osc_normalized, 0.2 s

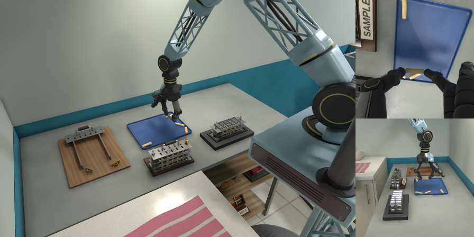R 697 173 922, 1 0 -100, 100 1 1, 46, tips 0 -36 176, 30 116 164, 0 34 178, -30 121 161. Base. Camera -162 745 1590, 67 -49 -56, -58 -82 1

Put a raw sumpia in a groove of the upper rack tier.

[-0.217, -0.281, 0.054, 0.007, 0.006, -0.019, 0.44, 0.000, 0.000, 0.000, 0.000, 0.000, 0.000, 0.000, 0.000, 0.000, 0.000, 0.000, 0.000, 0.000, 0.000, 0.000]
